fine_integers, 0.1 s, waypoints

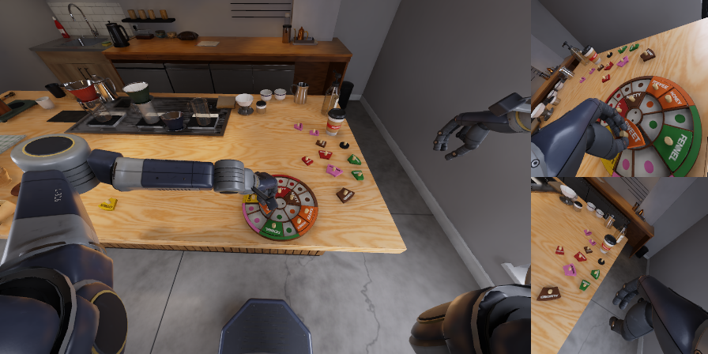R 484 -464 1221, 0 0 -100, 100 0 0, 20, tips 15 29 124, 24 64 125, 6 64 125, -10 40 66, -21 39 60. L 442 10 1026, 0 1 -100, -79 61 1, 7, tips 15 -34 125, 24 -57 125, 7 -55 125, -10 -40 65, -21 -39 58. Base. Camera 112 1 1531, 65 2 -76, 3 -100 0
48407,-46354,122071,-22204,-22199,19,2018,1500,2909,12404,2363,6426,12526,594,6429,12502,-1003,4015,6635,-2150,3929,5972,44218,1017,102639,-13821,28212,119,713,1510,-3399,12461,2409,-5720,12482,677,-5504,12515,-956,-4035,6481,-2129,-3876,5849,0,0,0

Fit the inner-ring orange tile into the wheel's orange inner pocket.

48399,-46384,122082,-22210,-22209,14,2008,1513,2904,12402,2360,6420,12497,591,6439,12502,-1011,4093,6604,-2127,3931,5984,44520,-7379,101858,-11757,29132,-47,549,1512,-3520,12437,2341,-5673,12504,617,-5426,12548,-995,-3989,6554,-2108,-3877,5838,-67,-37,0
